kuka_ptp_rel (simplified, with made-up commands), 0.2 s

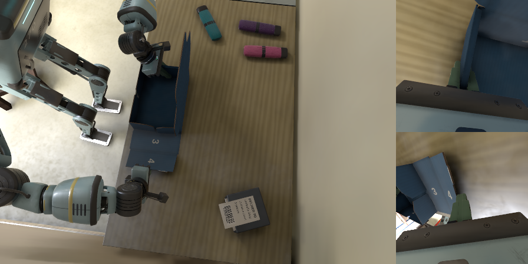R joints 97 57 -80 70 113 -75 1, 551 -373 34, -4 51 -86, 6 -86 -51, 0. L joints 97 16 -91 101 38 -88 91, 526 23 23, 48 5 -88, 9 -100 -1, 9. Torso joints 369. Base. Camera 757 -500 986, -7 31 -95, 98 21 0

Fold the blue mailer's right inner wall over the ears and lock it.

R: PTP_REL {A1 -1.69, A2 -0.36, A3 1.47, A4 -1.68, A5 7.87, A6 -0.52, A7 -3.79}
R: GRIP(22.0)
L: PTP_REL {A1 -0.07, A2 -0.07, A3 -0.07, A4 -0.07, A5 -0.06, A6 0.02, A7 0.04}
L: GRIP(6.8)
